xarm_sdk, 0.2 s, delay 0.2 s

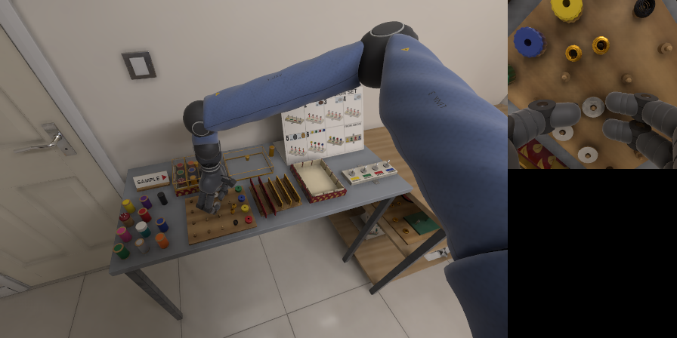R 608 176 30, 0 1 -100, -92 39 0, 23, tips 0 -23 159, 15 22 160, -15 22 160. Base. Head 4 43. Camera 139 4 660, 72 5 -69, 7 -100 0
arm.set_servo_cartesian([608.0, 176.0, 29.8, 179.8, 0.4, -113.1])
arm.set_gripper_position(127)
arm.move_thumb(0.0, -23.2, 158.7)
arm.move_index(15.2, 22.2, 160.1)
arm.move_middle(-15.2, 21.8, 160.0)
base.move(0.0, 0.0, 0.0)
head.move(4.2, 43.3)

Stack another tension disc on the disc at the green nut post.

arm.set_servo_cartesian([608.0, 176.4, 19.7, 179.8, 0.4, -113.1])
arm.set_gripper_position(128)
arm.move_thumb(0.0, -23.1, 158.7)
arm.move_index(15.2, 23.2, 159.7)
arm.move_middle(-15.2, 21.6, 160.1)
head.move(4.1, 43.2)
